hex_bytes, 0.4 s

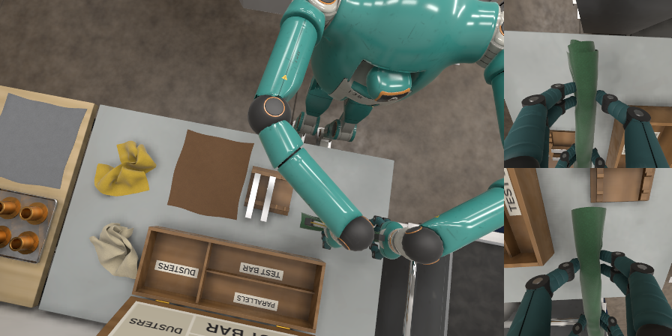R 214 816 -33, 1 100 1, 20 -1 98, 23, tips 0 -18 146, 12 23 147, -12 23 148. L 347 817 -60, 1 100 0, -21 0 -98, 24, tips 0 18 146, 12 -23 147, -12 -23 146. Base. Camera 1804, 0 99 17, 100 0 0

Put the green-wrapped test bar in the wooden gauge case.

800800800800800800EF0800800800800800800800800800800800800800800800EEF800800800800800800800800800860748800
